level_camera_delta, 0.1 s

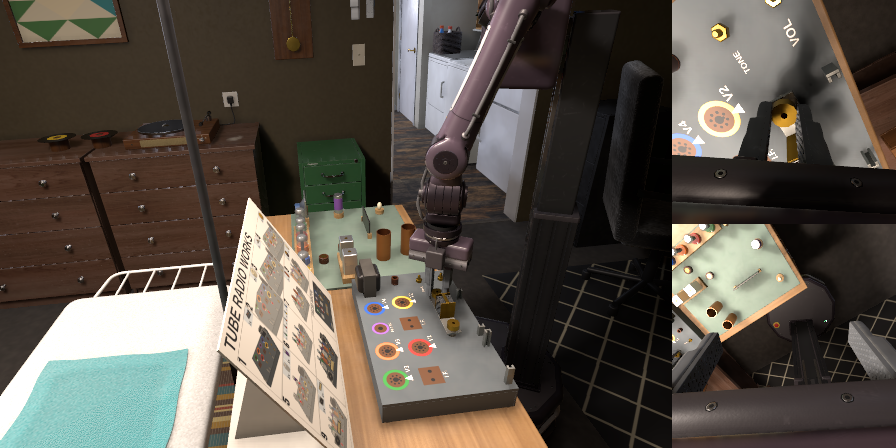R 71 21 1226, 0 100 0, 37 0 93, 110. L 181 516 684, 0 100 0, 88 0 -47, 20. Base. Camera 595, -2 46 89, 100 5 0

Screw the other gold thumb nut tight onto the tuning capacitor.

R499500499 L501502500500557500480 B500500500
